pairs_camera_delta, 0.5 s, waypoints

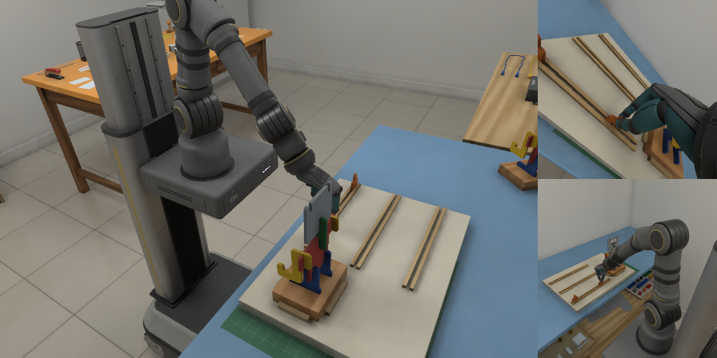R 119 70 807, 5 82 57, 84 27 -47, 0, tips 13 30 105, 14 43 105, 6 37 60. Base. Camera 586, -5 -82 -56

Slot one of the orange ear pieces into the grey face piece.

position x=-2 y=-27 z=-19 thumb thumb_x=+1 thumb_y=+9 thumb_z=-3 index index_x=+1 index_y=-3 index_z=-2 middle middle_x=+0 middle_y=+0 middle_z=-6 | base forward=+0 left=+0 turn_left=+0.0
